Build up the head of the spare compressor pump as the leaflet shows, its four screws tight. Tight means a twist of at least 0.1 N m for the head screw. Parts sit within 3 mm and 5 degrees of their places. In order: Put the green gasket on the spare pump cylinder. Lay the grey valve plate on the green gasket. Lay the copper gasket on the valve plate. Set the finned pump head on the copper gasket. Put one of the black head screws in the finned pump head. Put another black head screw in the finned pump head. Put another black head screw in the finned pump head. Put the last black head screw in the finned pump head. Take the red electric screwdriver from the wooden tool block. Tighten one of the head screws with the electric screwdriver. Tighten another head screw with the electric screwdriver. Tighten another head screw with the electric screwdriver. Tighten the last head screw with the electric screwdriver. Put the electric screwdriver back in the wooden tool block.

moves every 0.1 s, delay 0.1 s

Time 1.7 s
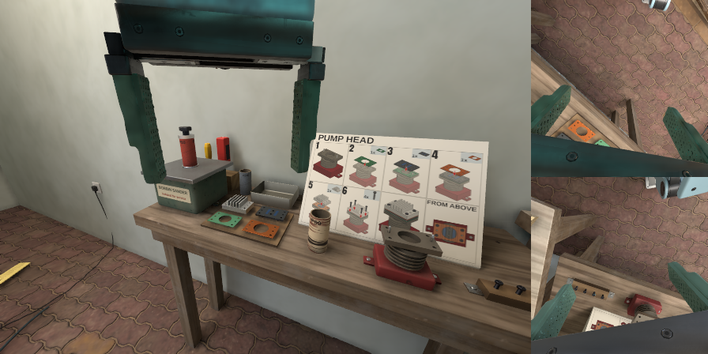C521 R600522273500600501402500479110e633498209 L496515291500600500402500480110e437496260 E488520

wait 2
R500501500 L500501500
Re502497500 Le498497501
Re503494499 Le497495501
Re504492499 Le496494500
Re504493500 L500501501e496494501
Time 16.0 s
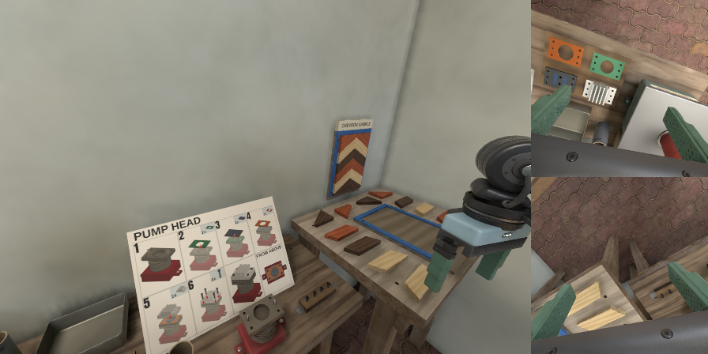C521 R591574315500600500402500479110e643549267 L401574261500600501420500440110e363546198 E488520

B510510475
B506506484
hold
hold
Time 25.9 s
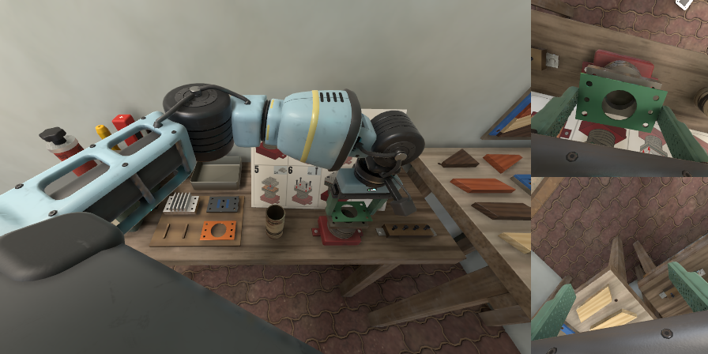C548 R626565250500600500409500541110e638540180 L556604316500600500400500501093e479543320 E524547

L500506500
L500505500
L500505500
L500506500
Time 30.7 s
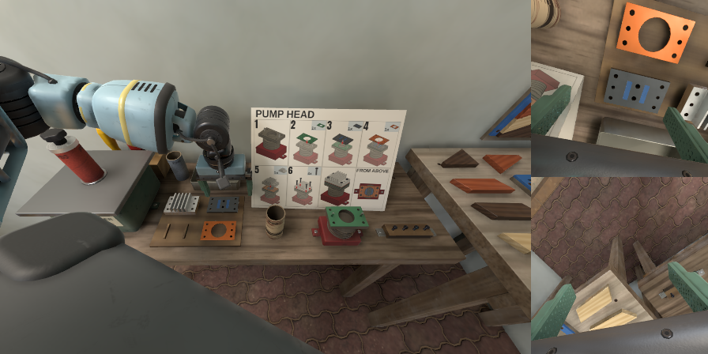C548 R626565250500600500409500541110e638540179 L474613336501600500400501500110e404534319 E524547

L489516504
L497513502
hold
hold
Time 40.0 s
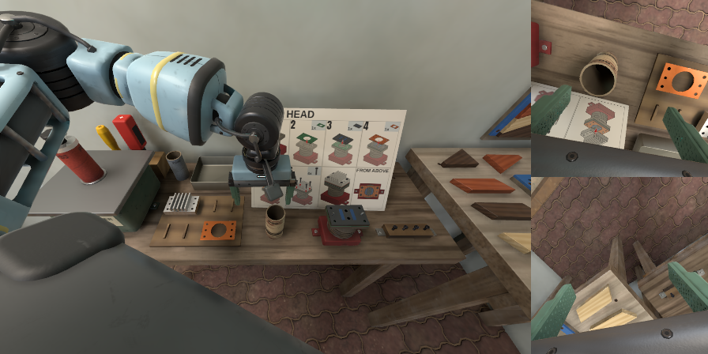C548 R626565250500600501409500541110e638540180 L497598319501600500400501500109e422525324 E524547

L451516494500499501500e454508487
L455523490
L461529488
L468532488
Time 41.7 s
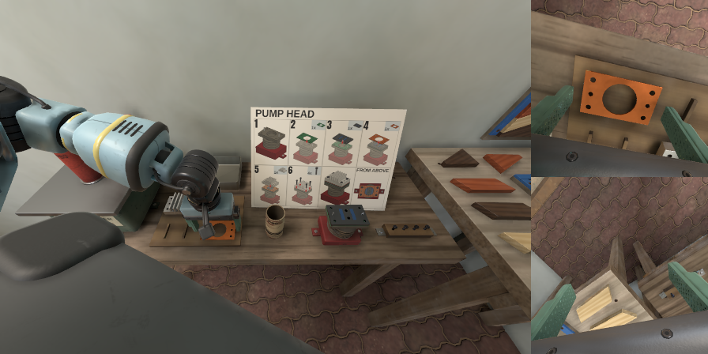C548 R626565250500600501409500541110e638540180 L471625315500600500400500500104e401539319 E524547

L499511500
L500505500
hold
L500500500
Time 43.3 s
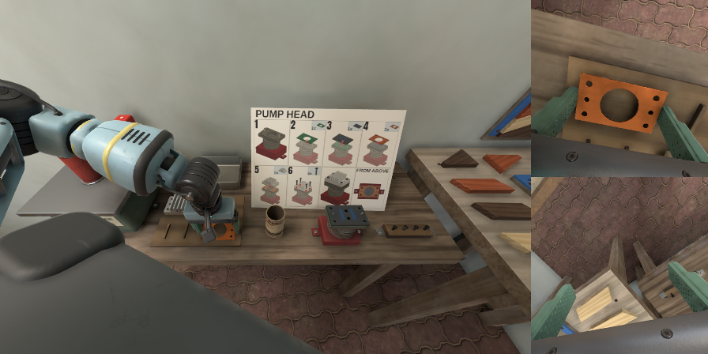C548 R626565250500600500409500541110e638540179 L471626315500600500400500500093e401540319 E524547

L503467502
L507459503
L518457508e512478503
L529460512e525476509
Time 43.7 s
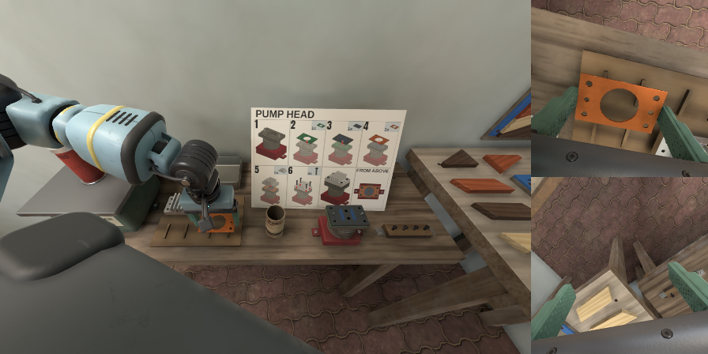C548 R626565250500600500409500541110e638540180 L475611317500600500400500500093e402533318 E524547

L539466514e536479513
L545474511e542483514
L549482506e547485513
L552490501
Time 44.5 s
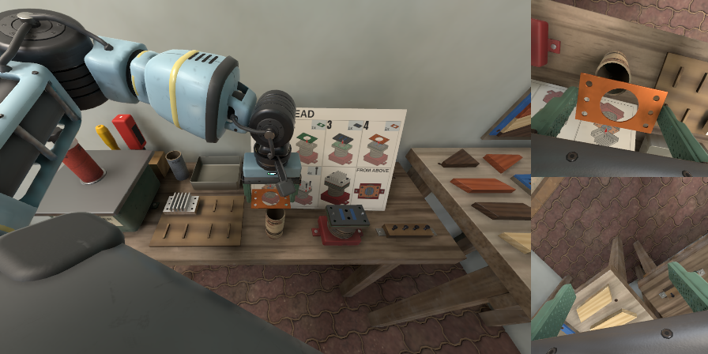C548 R625565250500600500409500541110e638539179 L513597320499600500400499501093e442523326 E524547

L553500495
L553502494
L553504494
L551505494
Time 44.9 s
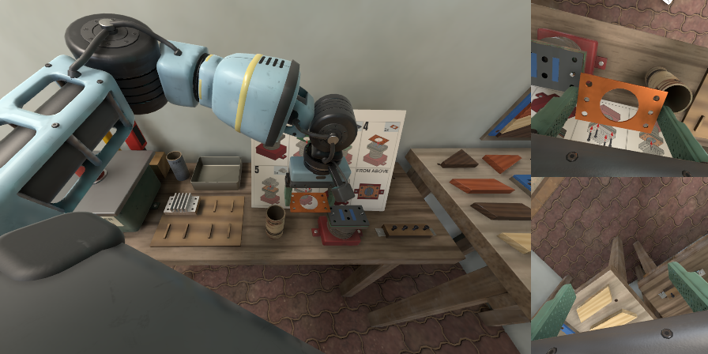C548 R626565250500600500409500541110e638540180 L539599318499600500400500501093e465526324 E524547

L545506495
L537506496
L524509498
L512511500
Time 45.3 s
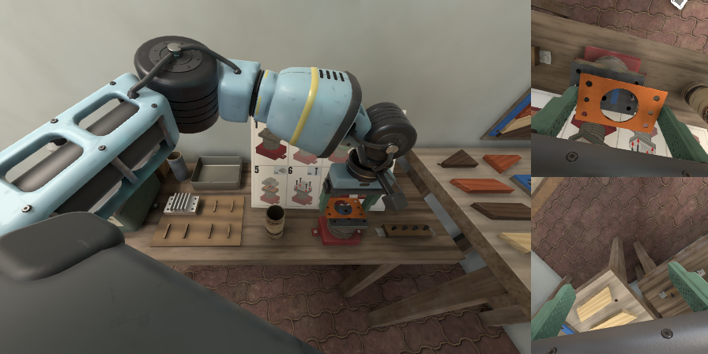C548 R626565250500600500409500541110e638540180 L554601316500600500400500501093e480531319 E524547

L504508501
hold
hold
hold
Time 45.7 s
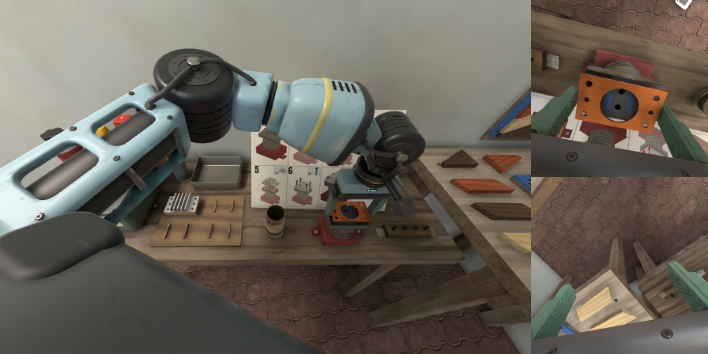C548 R626565250500600500409500541110e638540180 L556604316500600500400500501093e481532318 E524547

L500501500
L499503500
L499504500
L500504501
L500504501
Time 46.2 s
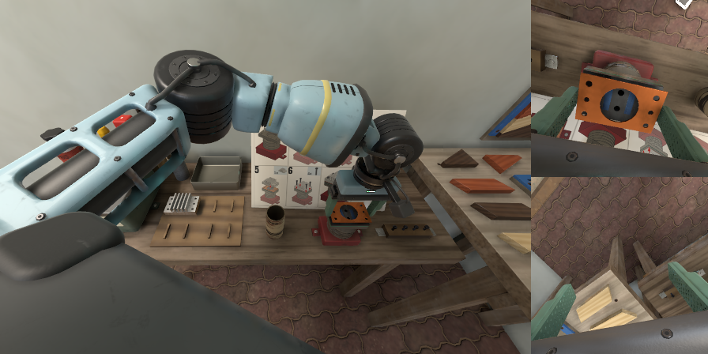C548 R626565250500600500409500541110e638540180 L556605316500600500400500501093e481533318 E524547

L500505500
L500505500
L500505500
L500503500
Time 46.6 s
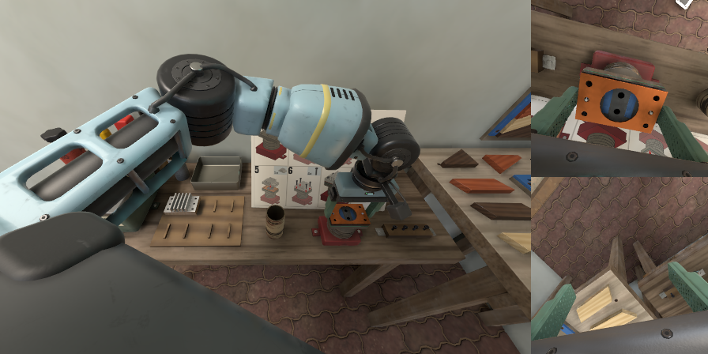C548 R626565250500600500409500541110e638540180 L556607316500600500400500501093e481534318 E524547

hold
hold
L500500500500500500500
hold
hold
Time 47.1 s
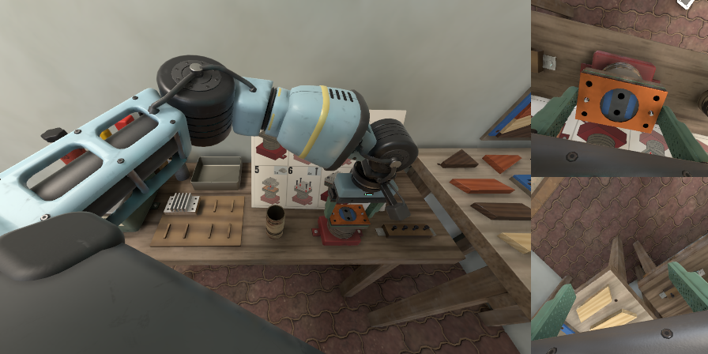C548 R626565250500600500409500541110e638540180 L556607316501600500400501501093e481534319 E524547

hold
L500500500500500500511
hold
hold
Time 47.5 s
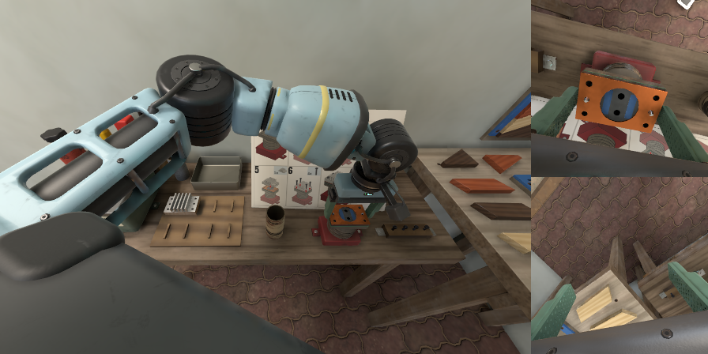C548 R626565250500600500409500541110e638540180 L556607316501600500400501501104e481534319 E524547

hold
L500500500500500500503
L500494500500500501500
L499486500500500501503
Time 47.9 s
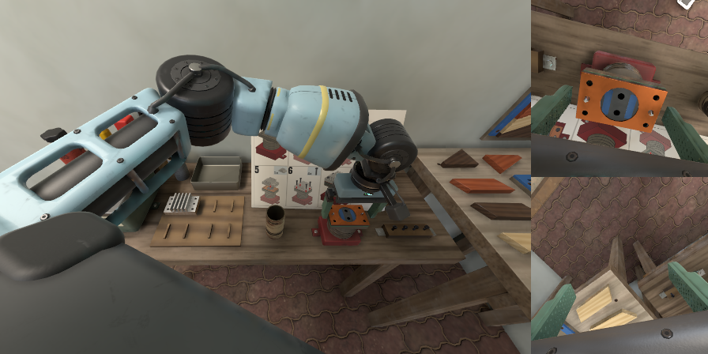C548 R626565250500600500409500541110e638540179 L556606316500600500400500501110e481534318 E524547

L491481502
L479481504
L465487506500499500500
L456495507
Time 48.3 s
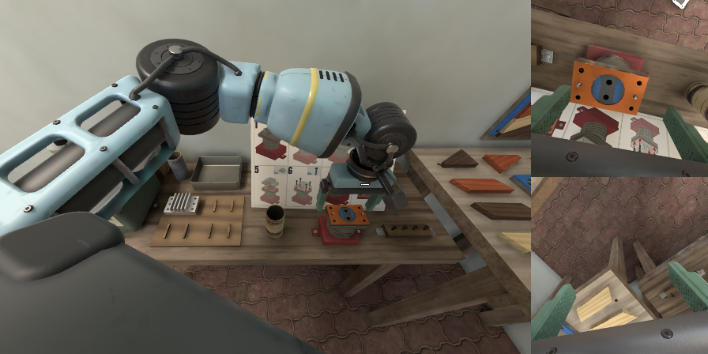C548 R626565250500600501409500541110e638540180 L545599318500600500400500500110e472529322 E524547

L450500508
L447501509e450491510
L447501509e450493507
L447501509500499501500e450496504
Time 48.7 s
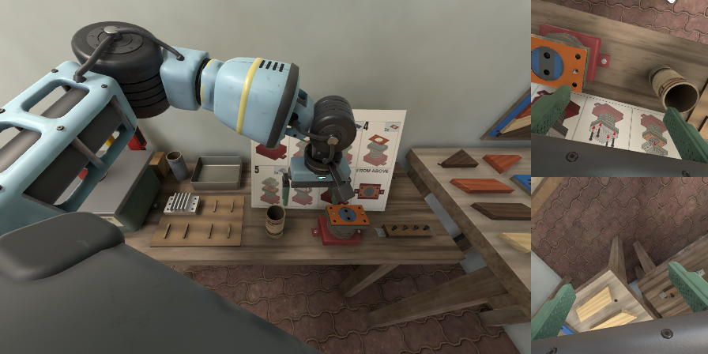C548 R626565250500600501409500541110e638540180 L525599321501600500400501500110e451526327 E524547

L447501509
L446502509
L446502509
L447504508e447502491
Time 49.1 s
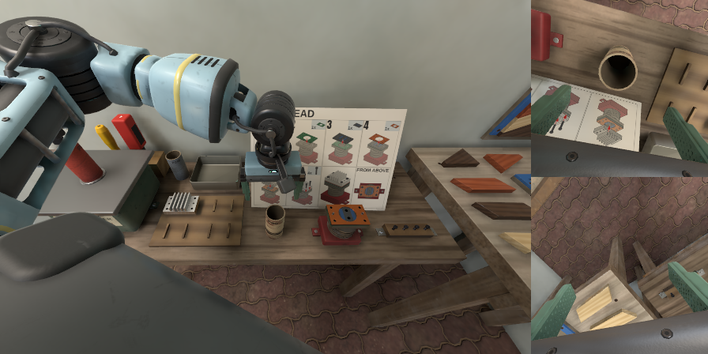C548 R625564250500600501409500541110e638540180 L502599324500600500400500500110e428526326 E524547

L447504508
L447504508
L446506508
L446506509
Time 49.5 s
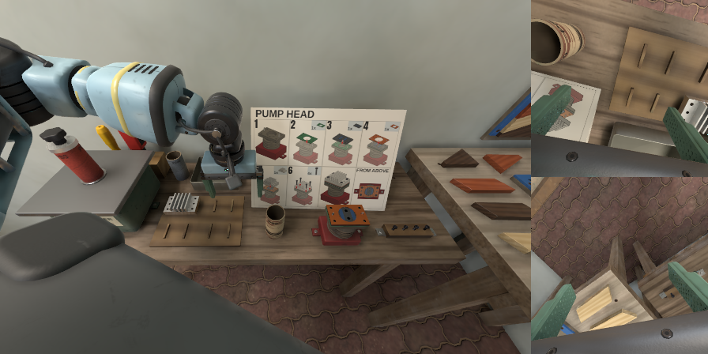C548 R626565250500600500409500541110e638540179 L479602328501600500400501500110e405530319 E524547

L447506509e454511474
L447506508e457511471
L447507509e459512468
L448508508
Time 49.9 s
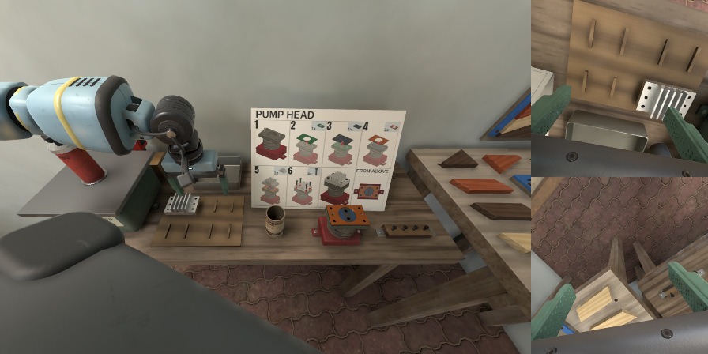C548 R626565250500600500409500541110e638540179 L454605332501600500400501500110e385535307 E524547

L454509507
L462512506
L476515505
L489516503
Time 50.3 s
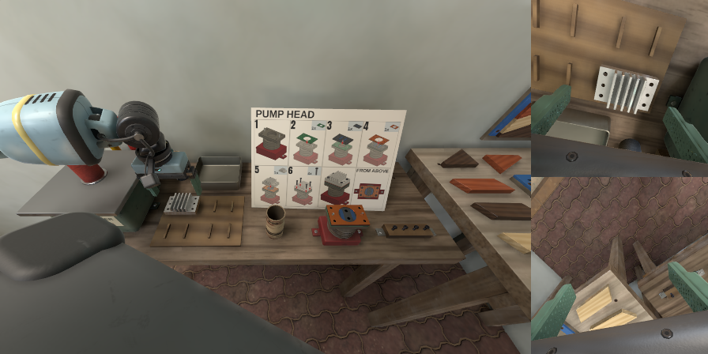C548 R626565250500600501409500541110e638540180 L441611334501600500400501500110e375541297 E524547

L497511501
hold
hold
L501507501
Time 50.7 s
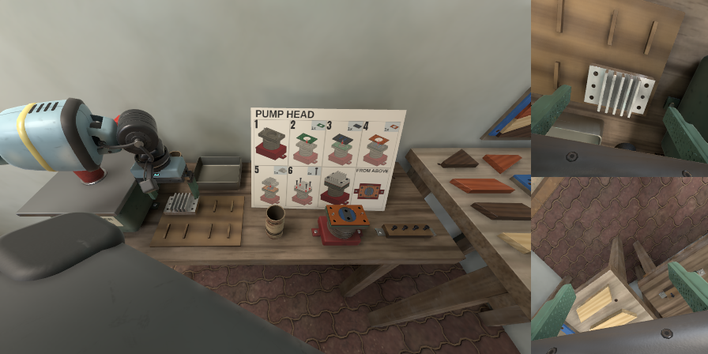C548 R626565250500600500409500541110e638540180 L440613334501600500400501500110e375542297 E524547

L501514502500500501496
L501519502500501501500
L500520502500501500496
L500520501
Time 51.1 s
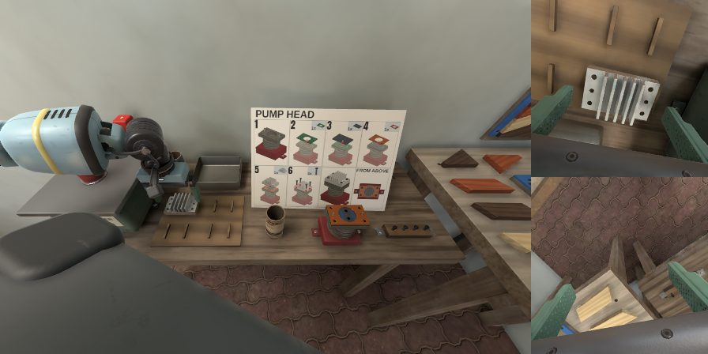C548 R626565250500600500409500541110e638540180 L440620335500600500400500501104e377543299 E524547

L500518501
L500515500
L500512500
L501507500
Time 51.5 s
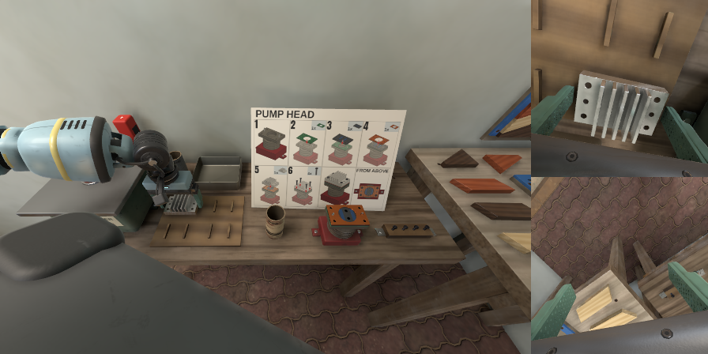C548 R626565250500600500409500541110e638540180 L440627335500600500400500501104e378544300 E524547

hold
L500500500
L500500500501500500460
L500500500501500500460
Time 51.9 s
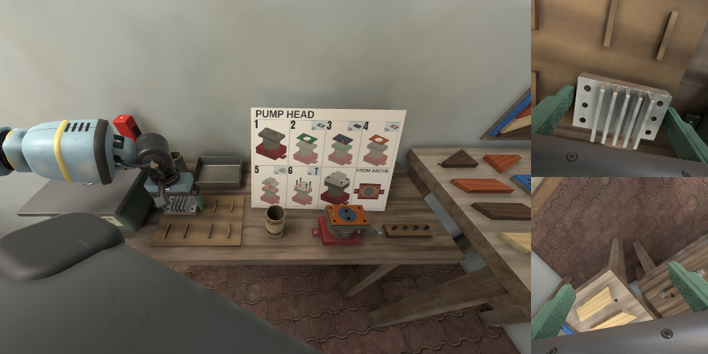C548 R626565250500600500409500541110e638540180 L440627335500600500400500500104e378544300 E524547

L500500500500500500460
L500500500500500500460
L500500500500500500490
L500500500500500500490
L500500500500500500490
hold
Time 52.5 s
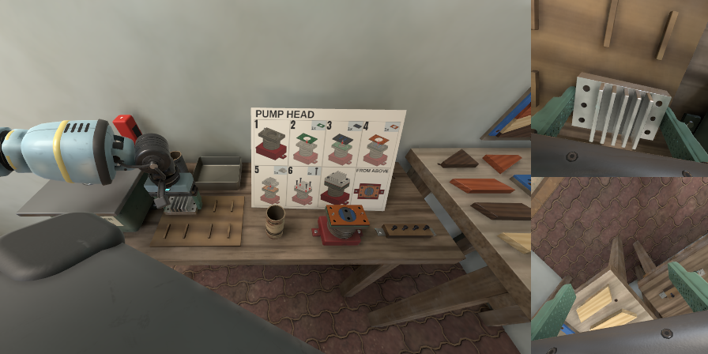C548 R626565250500600500409500541110e638540180 L440627335500600501400500500093e378544300 E524547

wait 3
L500490500
L501480500
L505467499
L511459498499500500500
L526464496
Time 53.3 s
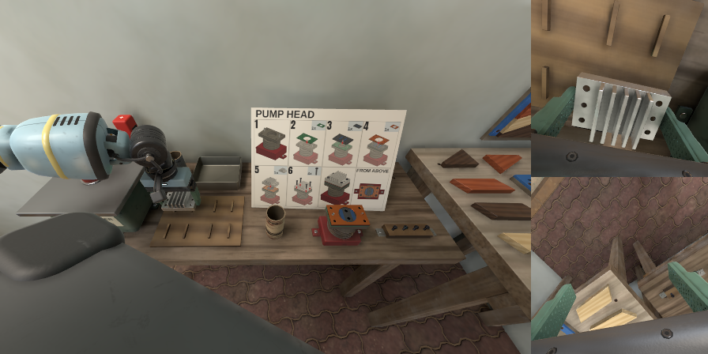C548 R626565250500600500409500541110e638540180 L443615335500600500400500500093e377542299 E524547

L540474495
L549481494
L553483493e539483532
L554486492e542484531
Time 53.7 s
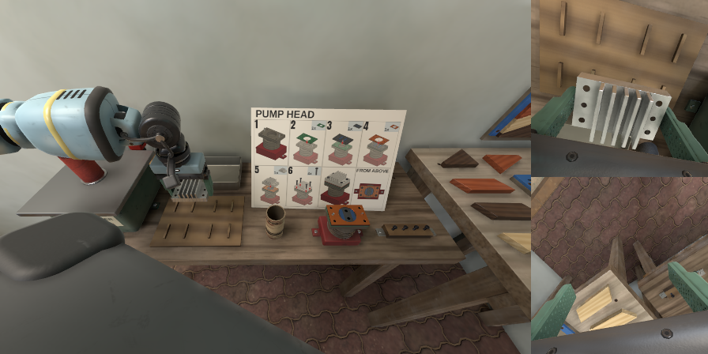C548 R626565250500600500409500541110e638540179 L459607332499600500400499500093e390536311 E524547

L554487491e545485528
L554490491500501499500e547487525
L554490492e550489522
L555493490e551492519
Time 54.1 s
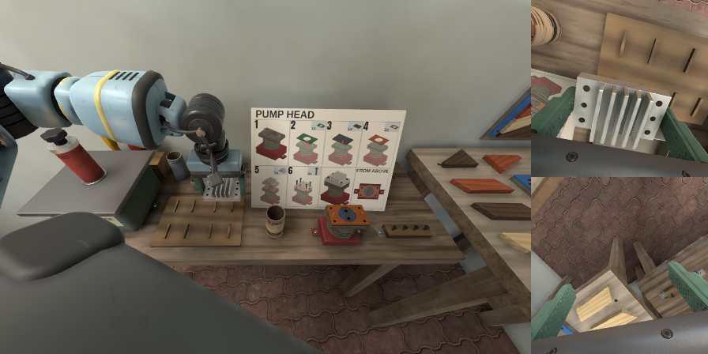C548 R626566250500600500409500541110e638539179 L482602329500600500400500501093e411531322 E524547

L555495490e551492515
L554497489e554496512
L554495490e554496508
L555497489e554498505
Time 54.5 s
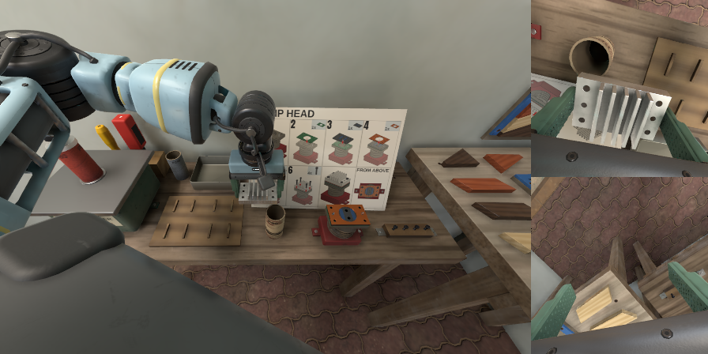C548 R626565250500600501409500541110e638540180 L508600324499600500400499501093e434528327 E524547

L554500489e554501501
L555500490e555500497
L554499490
L554499491
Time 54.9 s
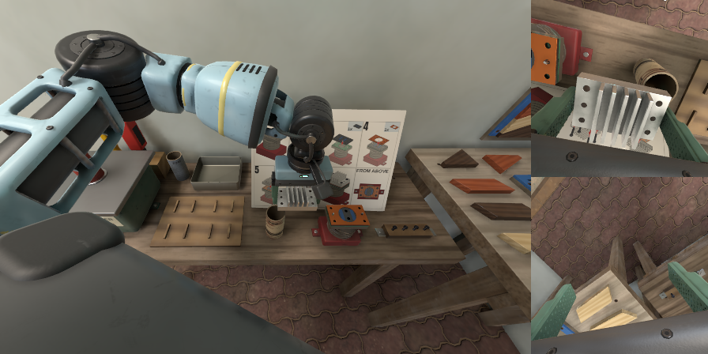C548 R626565250500600500409500541110e638540179 L529600320499600500400499501093e457529326 E524547

L552501491
L548501492
L540502493
L526506496
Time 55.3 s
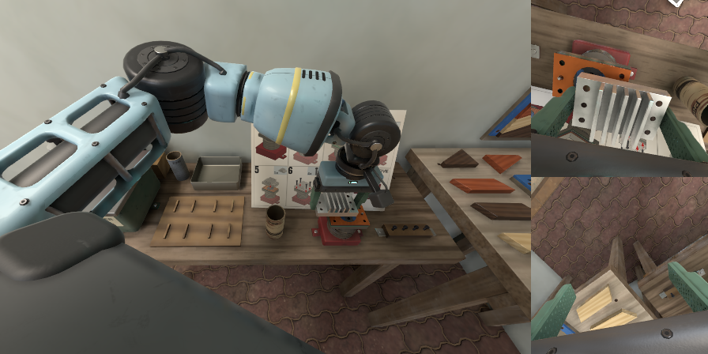C548 R626565250500600500409500541110e638540180 L550600317499600500400499501093e477532320 E524547

L513508499
L505506501
L501502500
hold
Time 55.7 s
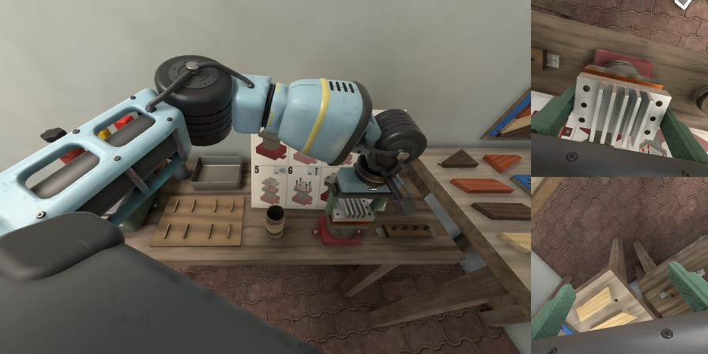C548 R626565250500600500409500541110e638540179 L556603316500600500400500501093e481534319 E524547

hold
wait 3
L499499500
hold
hold
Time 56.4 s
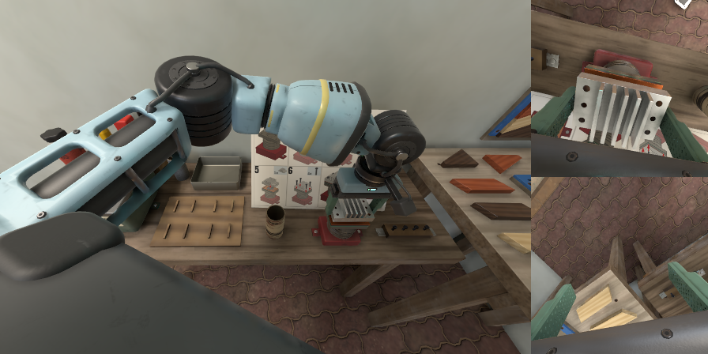C548 R626565250500600500409500541110e638540179 L555603316500600500400500501093e480534319 E524547

hold
L500500500
L500502500
L500505500
L500505500
L500504500
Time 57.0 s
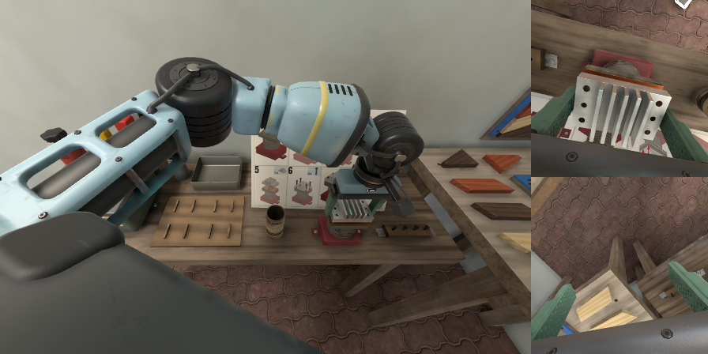C548 R626565250500600500409500541110e638540179 L555605316500600500400500501093e481535319 E524547

L500504500
L500505500
hold
hold
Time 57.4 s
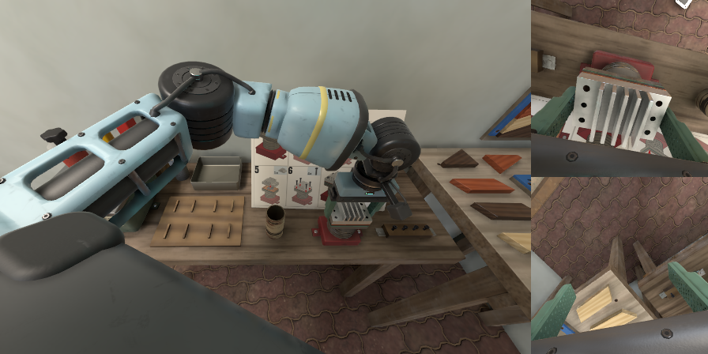C548 R626565250500600500409500541110e638540180 L555607316499600500400499501093e481536319 E524547

L500499500
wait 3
L500500500500500500510
hold
hold
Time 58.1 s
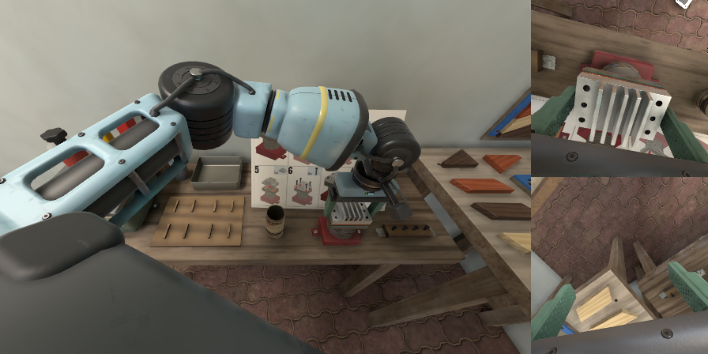C548 R626565250500600500409500541110e638540180 L555606316500600500400500501103e481536319 E524547

hold
L500497500
L500489500
L497479501
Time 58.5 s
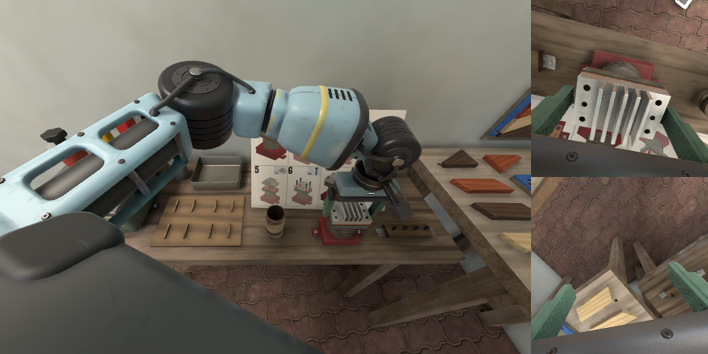C548 R626565250500600500409500541110e638540179 L555603316500600500400500501103e481535319 E524547

L491469502
L481467504499500500495
L467475507
L456483510500500500496
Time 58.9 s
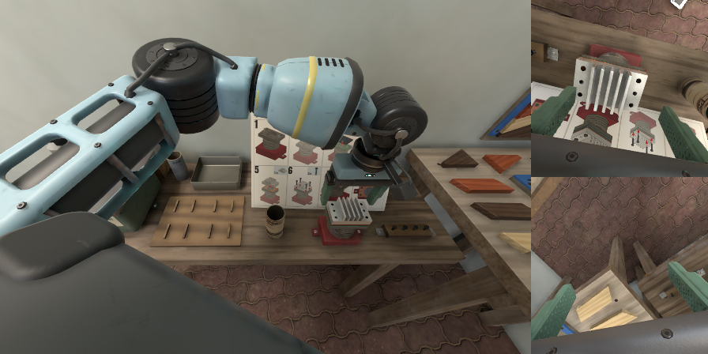C548 R626565250500600501409500541110e638540180 L547592318500600500400500501098e472528322 E524547

L450486511
L448485511500499500495e449489509
L448486511e448488505
L447486512500500501495
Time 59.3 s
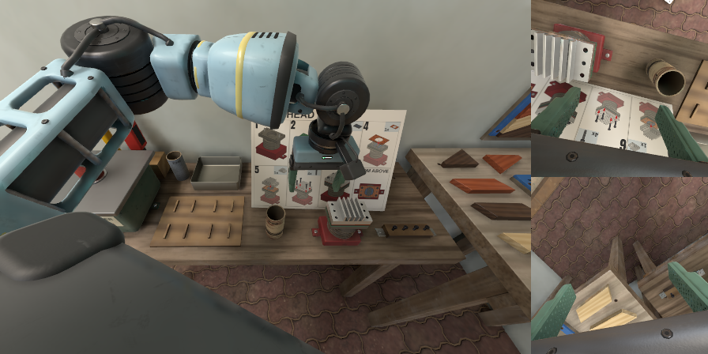C548 R626565250500600500409500541110e638540180 L526586322501600500400501500089e450523326 E524547

L447486512500500501500
L447486511499500501496
L447486511
R499501503500501500497 L448486511500499500495e450498489
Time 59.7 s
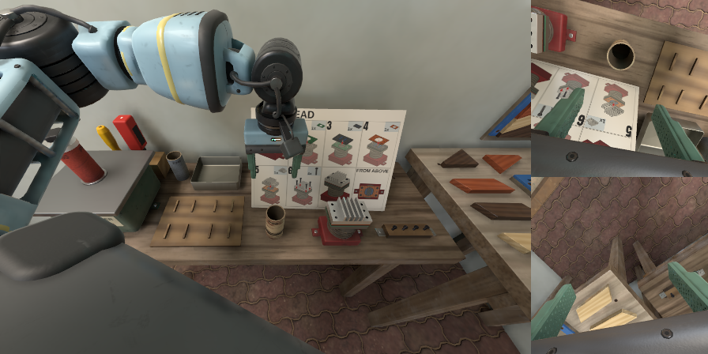C548 R626565250500600501409500541110e638540179 L503580327500600500400500501080e427523325 E524547

R496505509500504500500 L448485512e451499486
R491510517500508500490 L448485512500500501496e453502484
R486517527500512500500 L448487513e455505482
R483521535500515500492 L448488514e459507481
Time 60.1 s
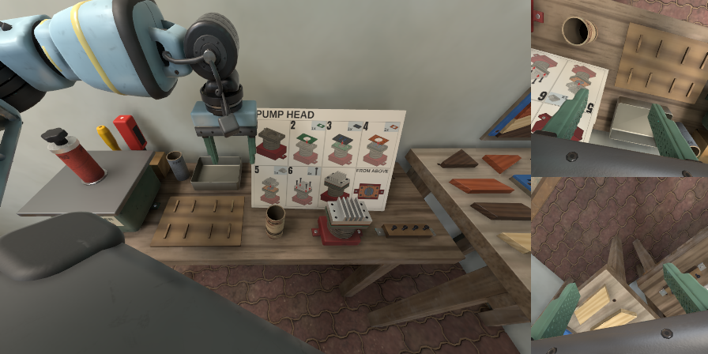C548 R622569257500600501414500551099e639540186 L481574332500600500400500500071e406523318 E524547

R481523540500517500500 L448489516e459510479
R479524541500518500492 L448490518500499500496e463510478
R479525541500518500500 L449492520e469509479
R480524541500519500492 L449493521
